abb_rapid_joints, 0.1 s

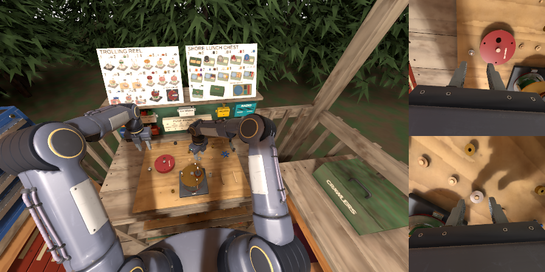R joints -9 60 15 73 -37 61 -1, 565 -48 58, 0 0 -100, 64 -76 0, 44. L joints -8 37 -9 75 -16 69 7, 554 232 184, 0 0 -100, 0 -100 0, 38. Torso joints 567. Base. Camera 55 -11 724, 71 -10 -70, -14 -99 0
T_ROB_R: MoveAbsJ [-8.6,59.5,14.6,72.6,-37.1,60.5,-1.4], vmax, fine, tool0;
T_ROB_R: g_MoveTo 44.5;
T_ROB_L: MoveAbsJ [-7.9,37.1,-8.6,75.5,-15.7,68.8,7.0], vmax, fine, tool0;
T_ROB_L: g_MoveTo 37.9;
Set_torso [567.0];
Set_base [0.0,0.0,0.0];

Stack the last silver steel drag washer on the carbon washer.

T_ROB_R: MoveAbsJ [-8.3,61.5,13.8,72.6,-37.7,58.5,-1.1], vmax, fine, tool0;
Set_base [0.1,-0.1,0.0];
